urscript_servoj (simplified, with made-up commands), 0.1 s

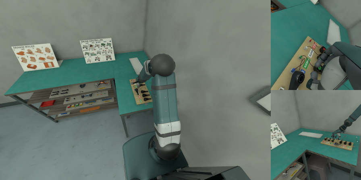R joints 5 34 109 0 3, 634 -31 69, -1 3 -100, 99 -12 -1, 6, tips 17 32 106, 18 63 108, 6 43 74. Torso joints 618. Base. Head -14 49. Camera 16 154 746, 64 -16 -75, -25 -97 0
servoj([0.0825, 0.5968, 1.9086, 0.0007, 0.0453])
rq_move(240)
set_thumb([0.017, 0.032, 0.106])
set_index([0.018, 0.063, 0.108])
set_middle([0.006, 0.043, 0.074])
set_torso([0.618])
set_base([0.000, 0.000, 0.0000])
set_head([-0.2512, 0.8551])

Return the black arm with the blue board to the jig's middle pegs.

servoj([0.0174, 0.6223, 1.9260, -0.0691, 0.0767])
rq_move(239)
set_thumb([0.018, 0.032, 0.107])
set_index([0.017, 0.063, 0.108])
set_base([0.000, 0.000, 0.0001])
